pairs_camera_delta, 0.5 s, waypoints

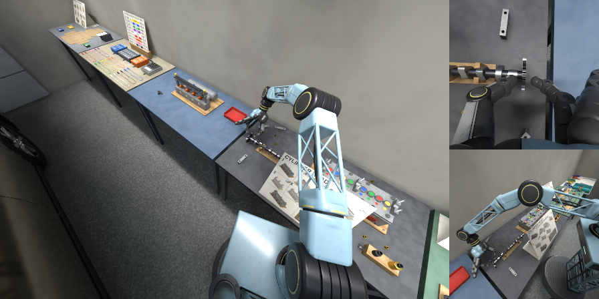R 188 -115 1127, -34 80 49, -75 -55 38, 26, tips 0 -25 176, 30 125 157, 0 24 178, -30 122 159. Base. Camera 938, 0 -57 -82

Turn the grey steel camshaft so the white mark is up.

position x=-14 y=+10 z=-13 rotation rx=+23.6 ry=+17.4 rz=-12.1 grip=+1 thumb thumb_x=+0 thumb_y=+0 thumb_z=+0 index index_x=+0 index_y=+0 index_z=+0 middle middle_x=+0 middle_y=+0 middle_z=+0 ring ring_x=+0 ring_y=+4 ring_z=-4 | base forward=+0 left=+0 turn_left=+0.0
